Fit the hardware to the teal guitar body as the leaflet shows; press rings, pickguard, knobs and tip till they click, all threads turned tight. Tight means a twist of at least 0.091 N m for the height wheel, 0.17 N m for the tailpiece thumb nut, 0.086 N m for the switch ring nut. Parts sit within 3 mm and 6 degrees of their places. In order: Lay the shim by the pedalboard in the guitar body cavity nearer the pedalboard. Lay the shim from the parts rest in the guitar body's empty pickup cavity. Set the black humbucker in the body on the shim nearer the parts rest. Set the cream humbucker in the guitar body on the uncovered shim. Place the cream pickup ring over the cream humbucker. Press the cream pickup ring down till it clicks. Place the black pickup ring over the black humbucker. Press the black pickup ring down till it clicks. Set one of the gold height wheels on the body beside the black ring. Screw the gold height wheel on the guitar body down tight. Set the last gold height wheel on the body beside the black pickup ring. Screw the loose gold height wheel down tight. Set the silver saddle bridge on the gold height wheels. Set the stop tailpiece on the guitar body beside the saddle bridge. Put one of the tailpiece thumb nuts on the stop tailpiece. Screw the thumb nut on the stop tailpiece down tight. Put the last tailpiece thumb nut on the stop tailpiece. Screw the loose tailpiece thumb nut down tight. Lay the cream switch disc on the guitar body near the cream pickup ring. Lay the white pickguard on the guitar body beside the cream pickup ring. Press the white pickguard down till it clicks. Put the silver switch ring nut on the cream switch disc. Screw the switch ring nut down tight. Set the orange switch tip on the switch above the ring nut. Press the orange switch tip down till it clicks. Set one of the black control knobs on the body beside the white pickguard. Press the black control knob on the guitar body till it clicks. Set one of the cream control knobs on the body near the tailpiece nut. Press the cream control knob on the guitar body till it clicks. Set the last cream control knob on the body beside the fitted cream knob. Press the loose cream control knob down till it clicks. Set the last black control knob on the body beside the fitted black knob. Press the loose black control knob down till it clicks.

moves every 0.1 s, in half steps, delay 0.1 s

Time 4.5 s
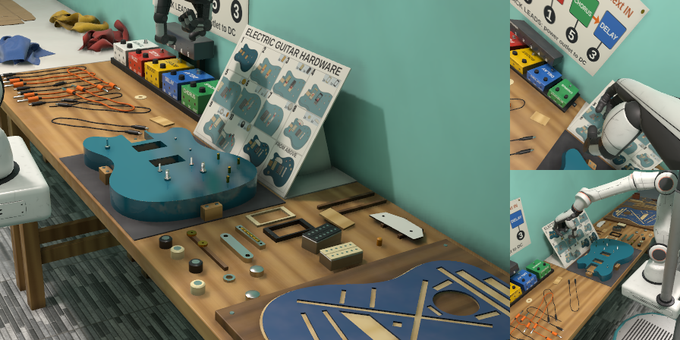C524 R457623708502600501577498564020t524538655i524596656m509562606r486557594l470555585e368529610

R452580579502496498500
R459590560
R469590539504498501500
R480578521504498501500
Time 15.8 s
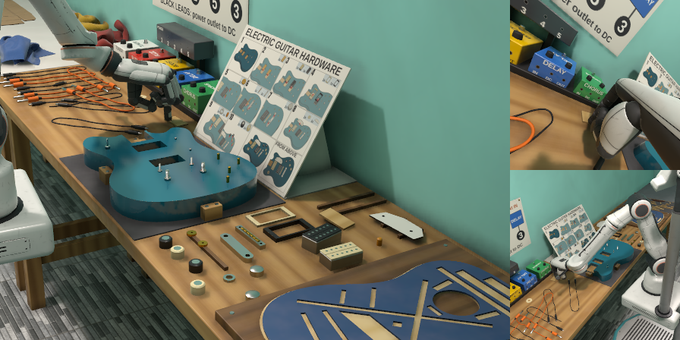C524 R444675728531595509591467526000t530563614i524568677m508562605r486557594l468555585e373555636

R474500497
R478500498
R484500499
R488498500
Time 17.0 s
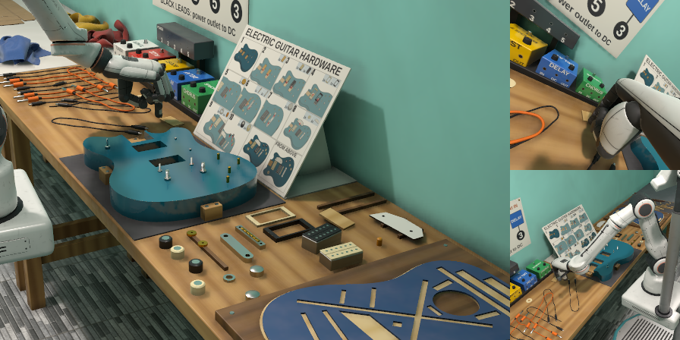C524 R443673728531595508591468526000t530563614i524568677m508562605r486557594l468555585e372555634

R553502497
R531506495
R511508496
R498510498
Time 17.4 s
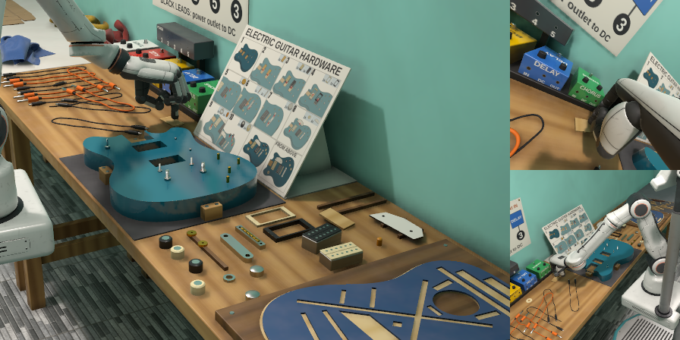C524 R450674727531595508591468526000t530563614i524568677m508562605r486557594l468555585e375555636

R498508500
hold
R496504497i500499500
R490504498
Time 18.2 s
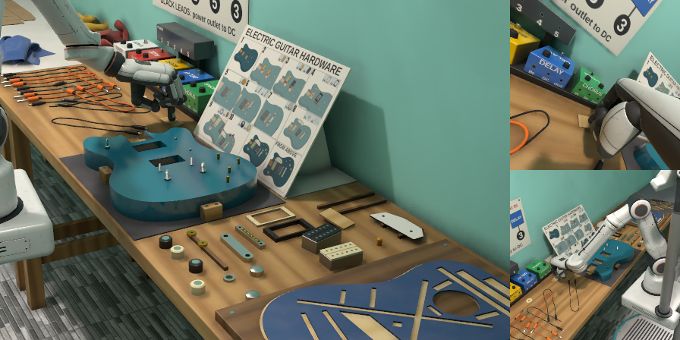C524 R446675727532594509591467526000t530563614i524569677m508562605r486557594l468555585e374555636

R474502497
R476502498
R480502497i501497499
R484502497
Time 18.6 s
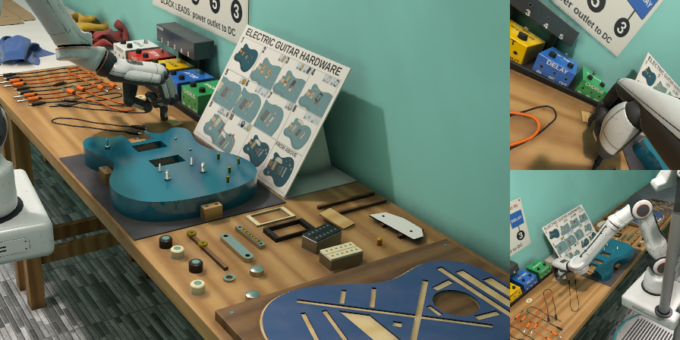C524 R442675727532594509591467525000t530563614i524570677m508562605r486557594l468555585e372555635

R488502498i501496499
Ri500495498
hold
R501502496i500498499
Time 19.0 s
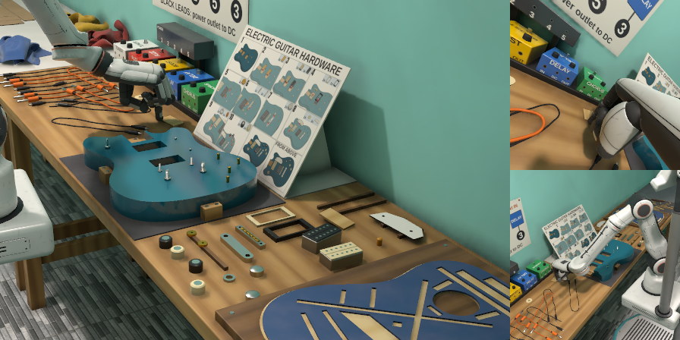C524 R440675727531595509591467526000t530562614i525564676m508562605r486557594l468555585e372555635

hold
Ri500502501
hold
hold
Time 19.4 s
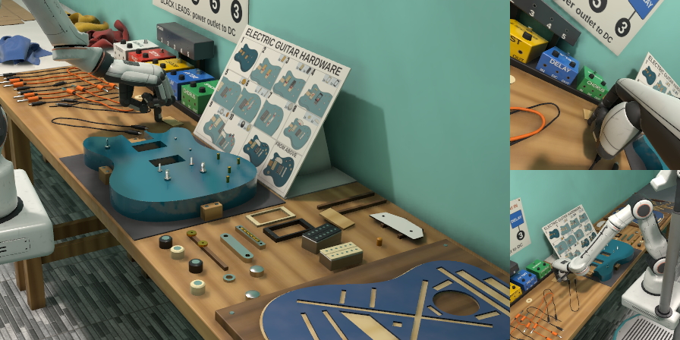C524 R440675727531595509591468526000t530562614i525565676m508562605r486557594l468555585e372555635

R500496498i499503501
hold
hold
hold
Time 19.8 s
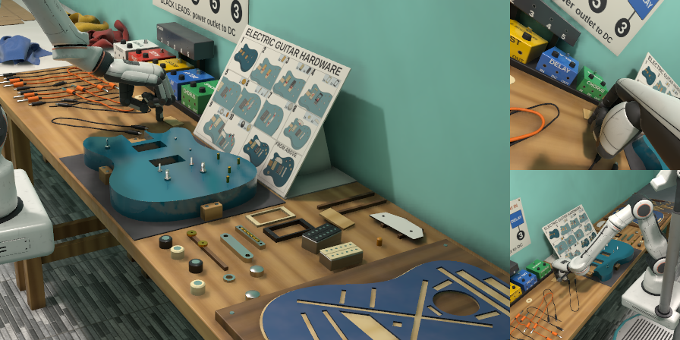C524 R440675727531595509591468526000t530563614i524568677m508562605r486557594l468555585e372555635

R500490498
R504482499
R526482503502508500500
R550490507500518500500
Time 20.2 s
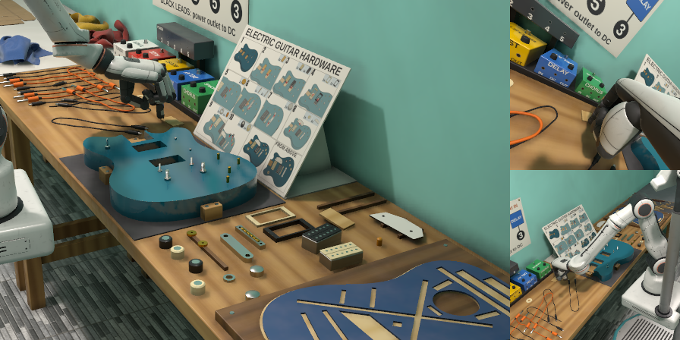C524 R442672727531595508592468523000t530563614i524568677m508562605r486557594l468555585e372555635

R561496509500522500500
R559500508500520500500
R542504503
R522506502500504498500
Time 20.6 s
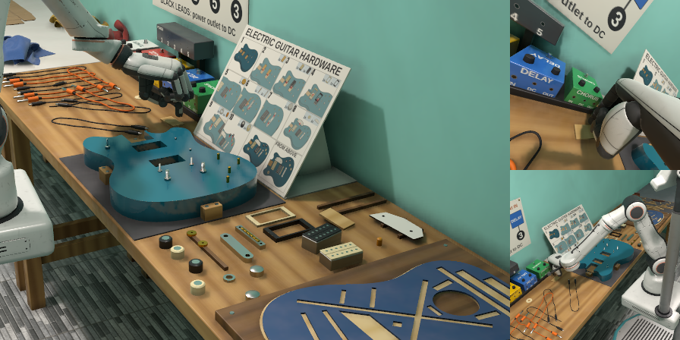C524 R454673729531595504594469511000t530563614i524568677m508562605r486557594l468555585e377558642

R508506499
R502506498
R498504498
R498502498
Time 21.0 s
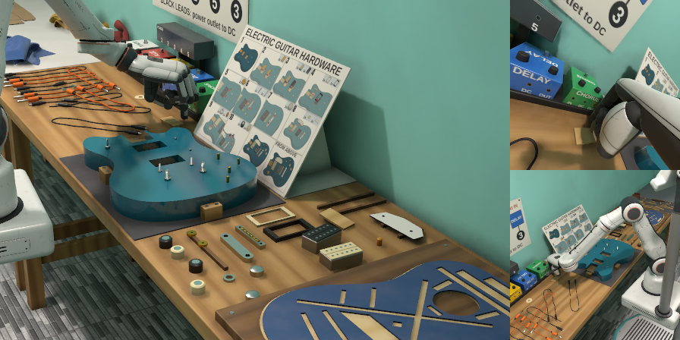C524 R456674730532595504594468511000t530563614i524568677m508562605r486557594l468555585e378559643

hold
hold
hold
R498502498
R498508498
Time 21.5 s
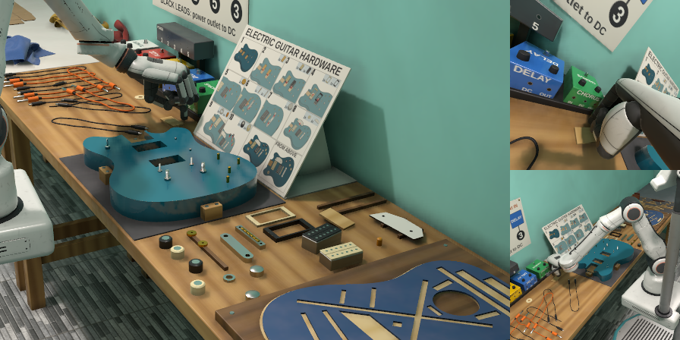C524 R456675729532595504594467511000t530563614i524568677m508562605r486557594l468555585e378559643

R500510498
R500510498
R498498498
hold
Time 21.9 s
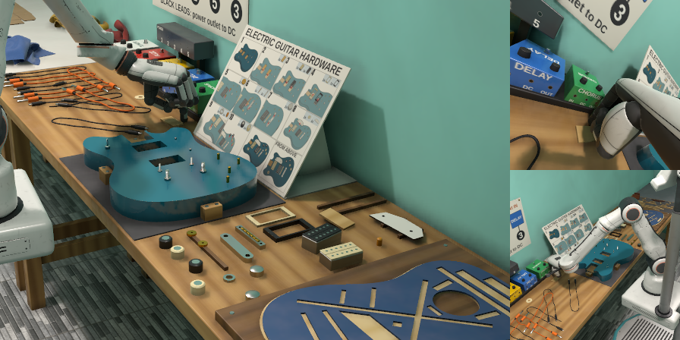C524 R455676729532595504594467511000t530563614i524568677m508562605r486557594l468555585e378559644

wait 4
R500496498
R498496498
R494496497
R488498498
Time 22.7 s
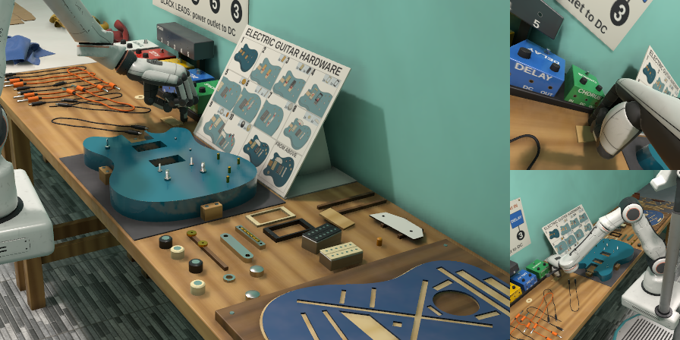C524 R455676729532595504594468511000t530563614i524568677m508562605r486557594l468555585e378559644

R482498497
R478498496
R479498494
R477498494
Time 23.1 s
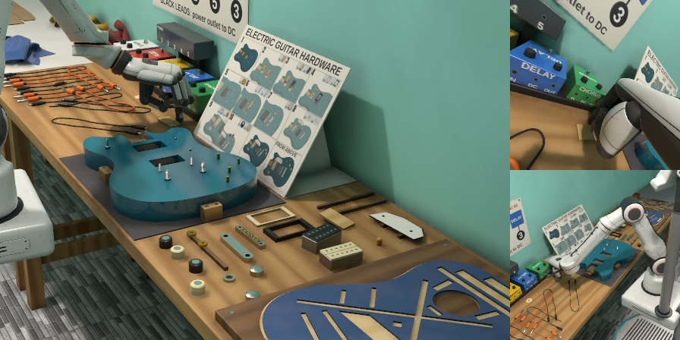C524 R451676729532594504594467511000t530563614i524568677m508562605r486557594l468555585e376559643

R477498494
R478498496
R484498497
R488498498
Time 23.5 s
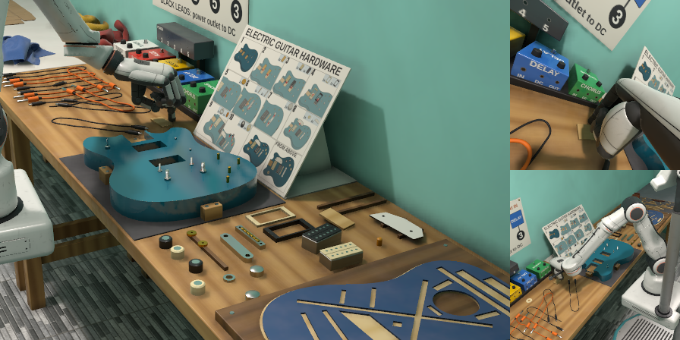C524 R447676728533594504594467511000t530563614i524568677m508562605r486557594l468555585e374558642

R494490497
R496480497500498502500
R491466494499488508500
R481458493496478513500
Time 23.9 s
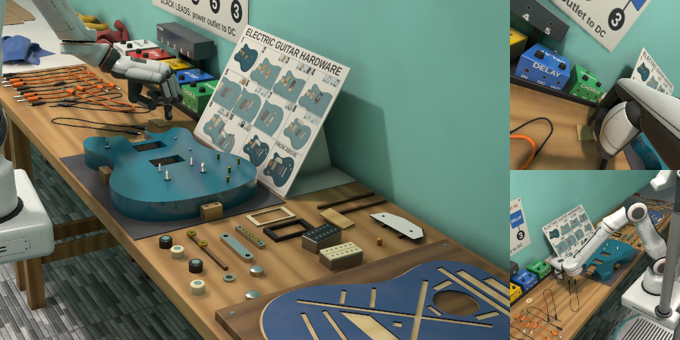C524 R445673728531595504594468513000t530563614i524568677m508562605r486557594l468555585e373556638

R475460492495472517500
R475472493495470519500
R477480492495472519500
R477486494495474517500
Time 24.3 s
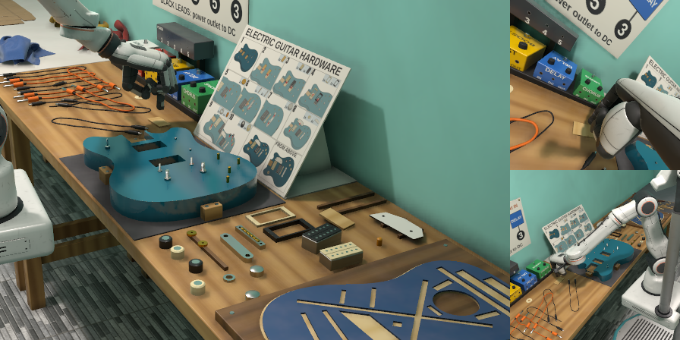C524 R439666727518598505593481533000t530563614i524568677m508562605r486557594l468555585e371552626

R483490495498480514500
R491494496499488508500
hold
R498498498
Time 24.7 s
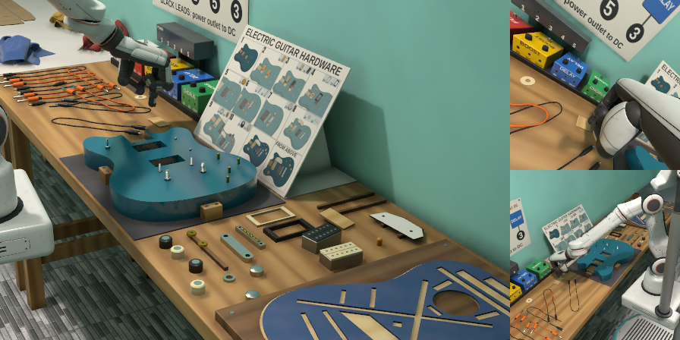C524 R436665726510599505589489545000t530563614i524568677m508562605r486557594l468555585e370551622

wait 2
Rt500500503i499504501
Rt499499522i498522505
Rt496476552i496551505l501500500
Rt493437557i498565501
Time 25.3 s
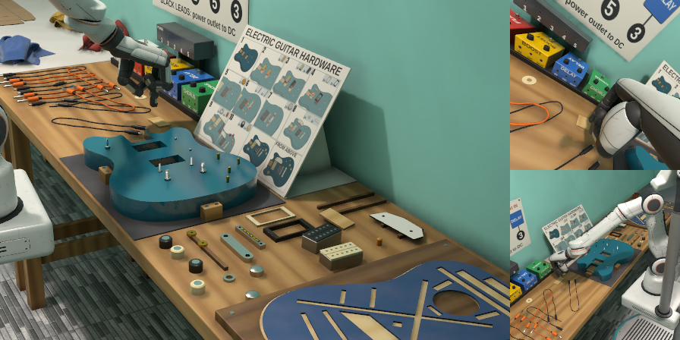C524 R436665726510599505589489545000t528559642i522591682m508562605r486557594l468555585e370551622

Rt494430534i499557494l501500500
Rl501500500
Rt498479497i500516496
hold
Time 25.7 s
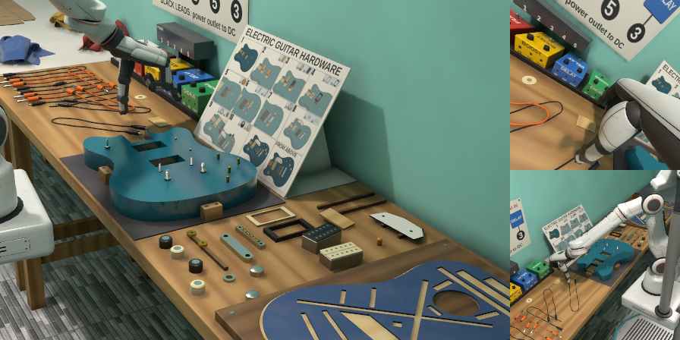C524 R436665726510599505589489545092t522489676i521643678m508562605r486557594l469555585e370551622

Rt499496499
Rt500503501i500495501
Rt500512501i500488502
Rt501516501i500484501
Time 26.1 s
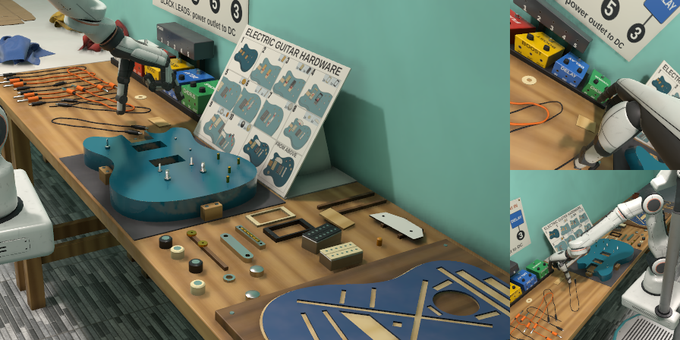C524 R436665726510599505589489545089t521491677i521641678m508562605r486557594l470555585e370551622

Rt500512500i500487500
Rt500511500i500489500
Rt500513500i500488500
Rt500513500i500487500
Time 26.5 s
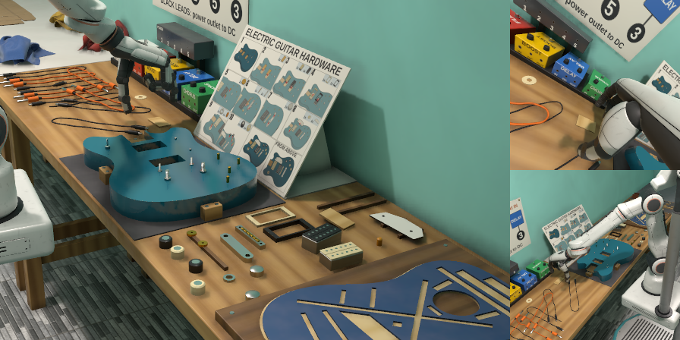C524 R436665726510599505589489545063t521508677i521623678m508562605r486557594l470555585e370551622

Rt500511500i500488497
Rt500509497i500488488
Rt500509491i502488480
Rt501510483i502490483
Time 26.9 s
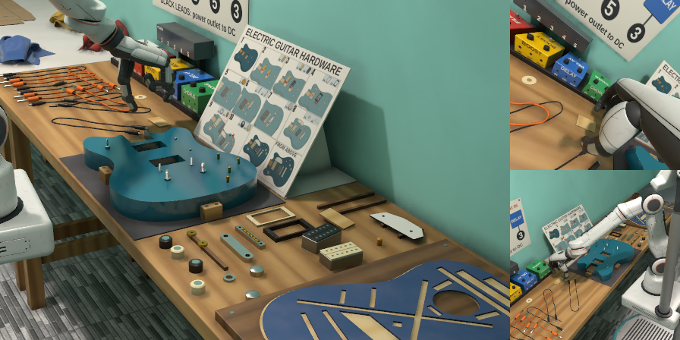C524 R436665726510599505589489545038t522523673i522604665m508562605r486557594l470555585e370551622

Rt501506487i502492491
Rt500503490i500496498
Rt501505493i500497500
hold
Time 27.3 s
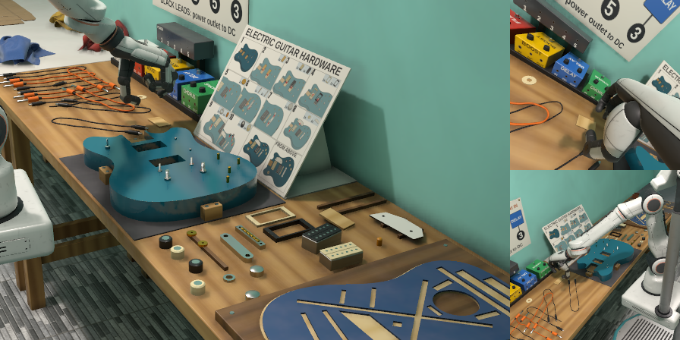C524 R436665726510599505589489545027t523531657i524597656m508562605r486557594l470555585e370551622

hold
Rt500502500
Rt500502500
hold
Rt500502500i500499500
Rt500501500
Rt501501500i500500499
Ri500499500
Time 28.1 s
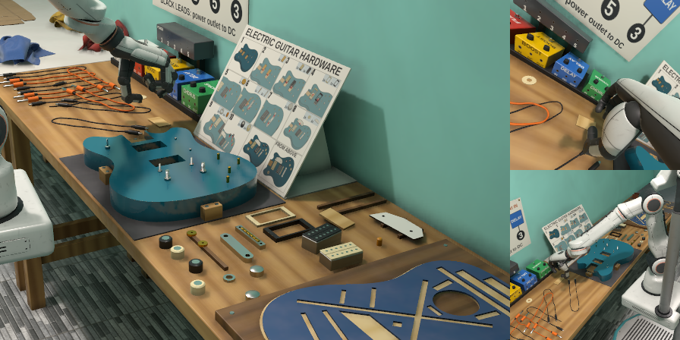C524 R436665726510599505589489545021t524537655i524596656m508562605r486557594l470555585e370551622

Ri500499500
Rt500501500
hold
R503494496500498502500
R507490497500496502500
R519496493499492504500
R533510488497486508500
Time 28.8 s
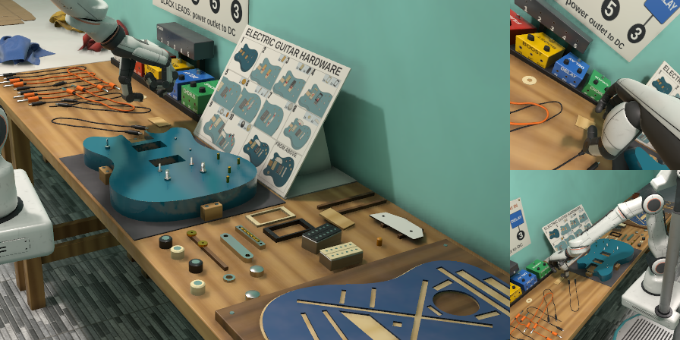C524 R437664726509600504588490547020t524537655i524596656m508562605r486557594l470555585e371551621

R533528488497486508500
R522544492497488506500
R509544495499492504500
R503528496500496502500
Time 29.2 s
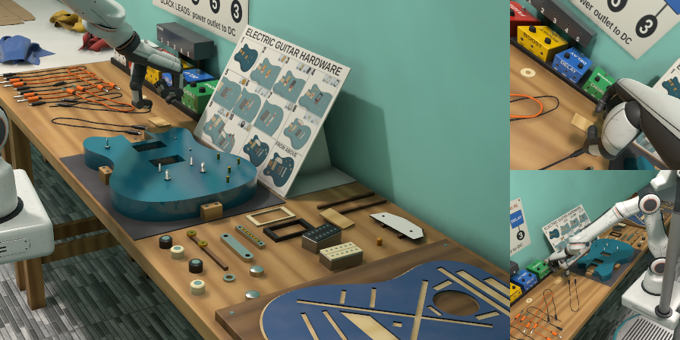C524 R442671724503600502583497555020t524537655i524596656m508562605r486557594l470555585e375552625

R500512498
hold
hold
hold
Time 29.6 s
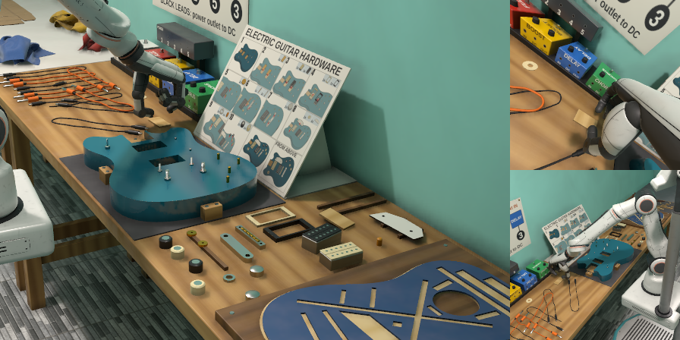C524 R442674725502600502583497556020t524537655i524596656m508562605r486557594l470555585e375552626

R498498500
R495498505
R493498507
R492500509
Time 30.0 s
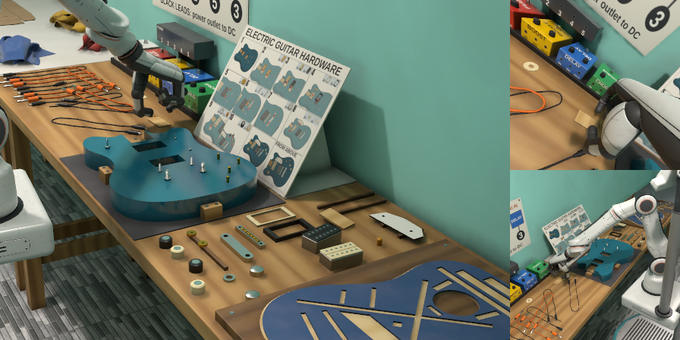C524 R441674726503600502583497556020t524537655i524596656m508562605r486557594l470555585e375553626

R495500507
R495500507
R495498505
R495500503
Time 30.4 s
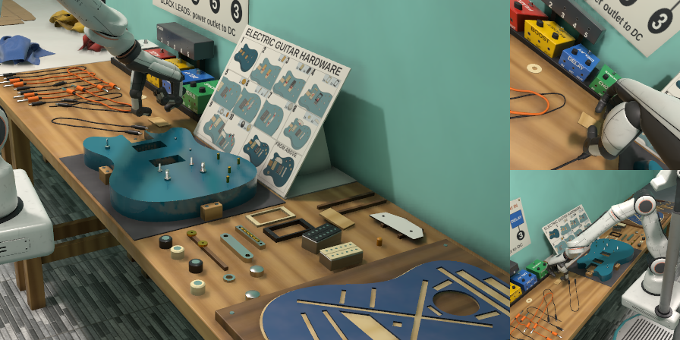C524 R440674728503600502583497556020t524537655i524596656m508562605r486557594l470555585e375553628

R496504501
R498508500
R500508498
R500508498
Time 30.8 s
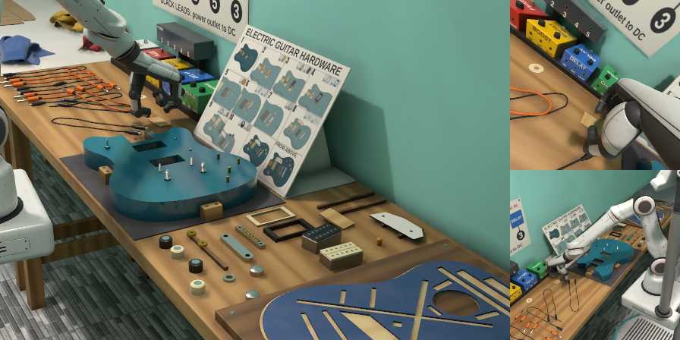C524 R440676728503600502583497556020t524537655i524596656m508562605r486557594l470555585e376553629

R498510498
R498510498
R500510498
R500510498
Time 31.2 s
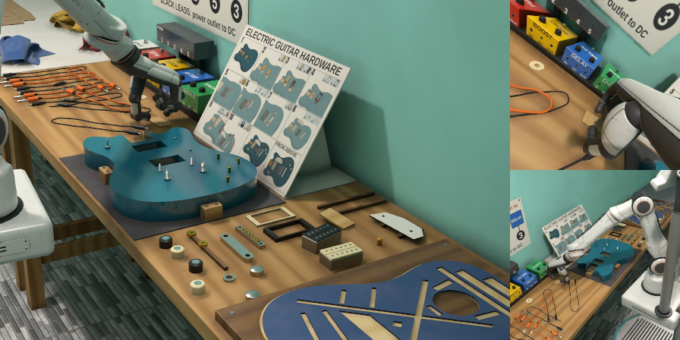C524 R439679728502600502583497556020t524537655i524596656m508562605r486557594l470555585e377554630

R500510498
R500508498
R500508498
R500510498
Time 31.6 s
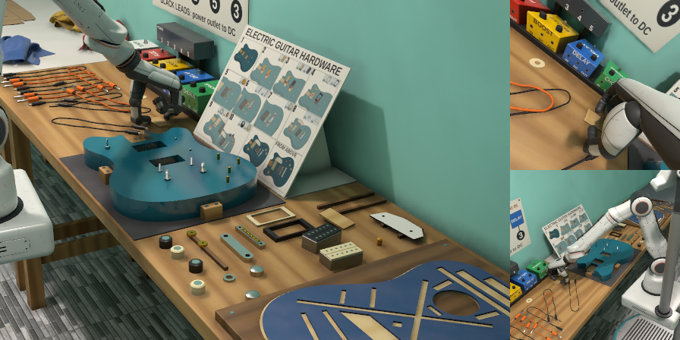C524 R440681728502600502583497556020t524537654i524596656m508562605r486557594l470555585e377554631

R500498498i500501500
Ri500500501
hold
hold
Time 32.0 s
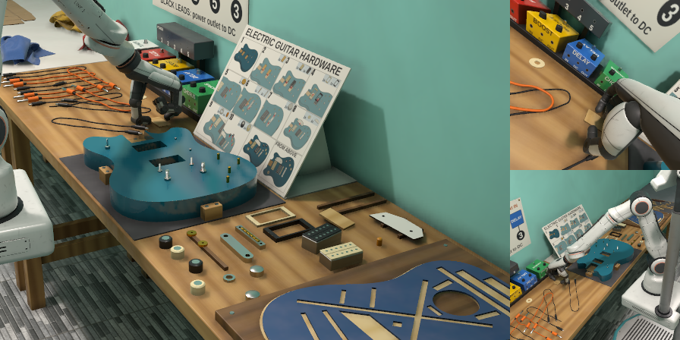C524 R440681728502600502583497556020t524537655i524596657m508562605r486557594l470555585e377554631

hold
Ri500500499
hold
R499496496
R499494496500498498500t500503500i500497500
Rt500505500i500496500
Ri500496500
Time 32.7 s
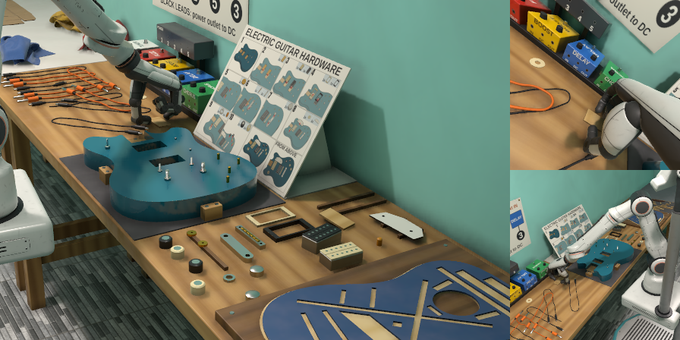C524 R439680728503600502582496557016t524540655i524594656m508562605r486557594l470555585e377554631

Ri500495500
hold
Rt500502500i500495500
Rt500499499i500499499
Rt501501498i501497498m500500497r500501497l501500497
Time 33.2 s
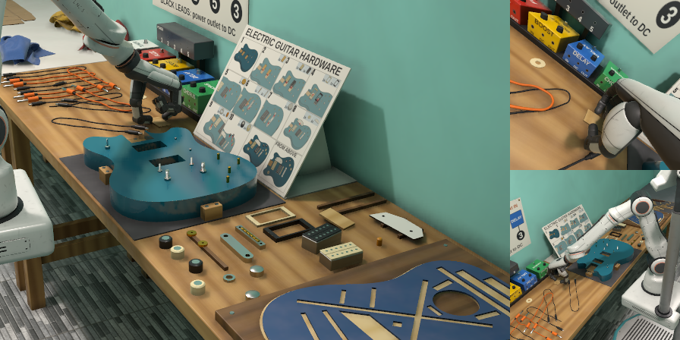C524 R439680728503600502582496557013t524542655i524591657m508561605r486557594l470555585e377554631

Rt501504498i501495497m501500495r500500496l501501496
Rr500500496
Rt500506498i500494498m500500495r500500496l501501496
Rt500506498i501494498m500500496r500500496
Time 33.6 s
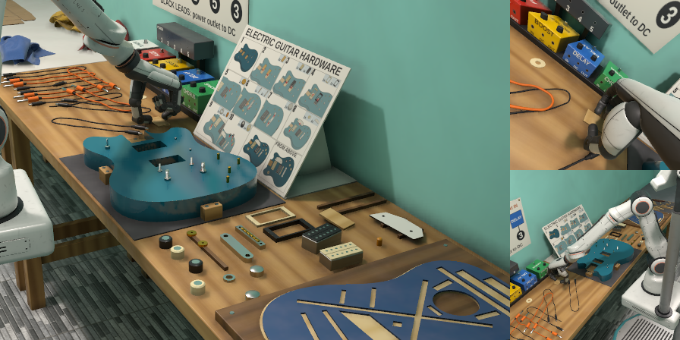C524 R439680728503600502582496557013t525541654i525590656m509562599r486557589l470557580e377554631

Rm500500496r500501496l501501497
Rm500500496r500501496l500501497
Rm500500496r500501496l500501497
Rm500500496r499501496l500501497
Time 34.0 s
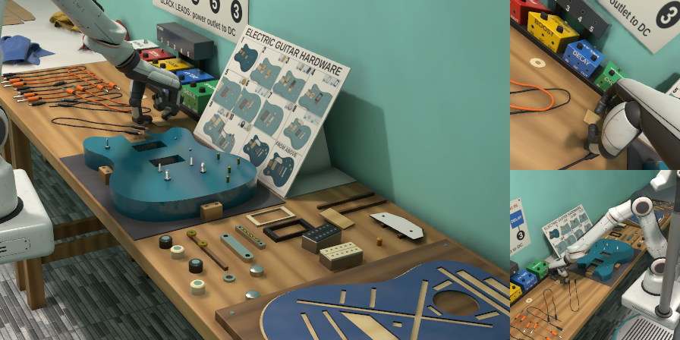C524 R439680728503600502582496557013t524541654i525590656m509562594r486558584l470558576e377554631

R500492498m500501496r499501497l500501497
R500486498
R498482498m500502498r500502498
R499480496
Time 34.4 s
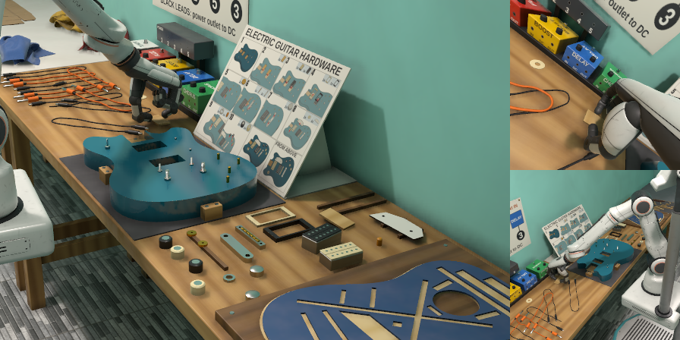C524 R439678728503600502582496557014t524541654i525590656m509563589r486559580l469559573e376554629

R499472496500506500500
R501462494498512500500
R499446482494524499500
R501436462492534497500
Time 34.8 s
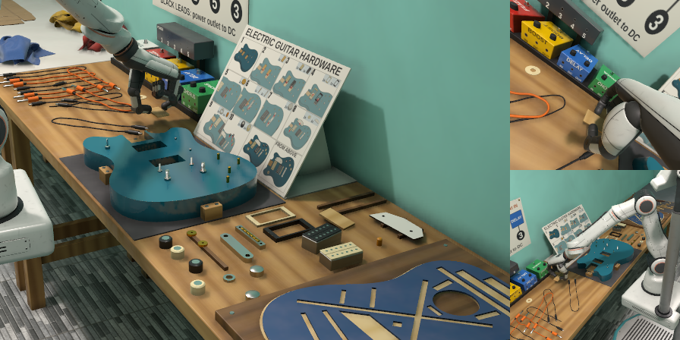C524 R440670726504600500588497548014t524541654i525590656m509564589r486560580l469559573e374552626

R502442441491544496500
R505456426487552496500
R505472416484558497500
R506480408484562499500
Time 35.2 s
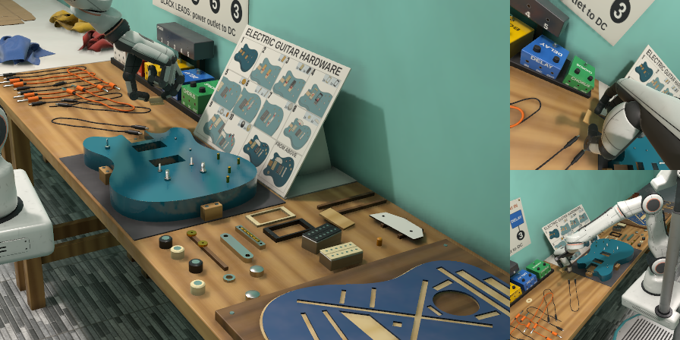C524 R441660711505599491599496514014t524541654i525590656m509564589r486560580l469559573e371551622

R508486398481566503500
R511492392479568504500
R515498383479574506500
R513502378480576509500
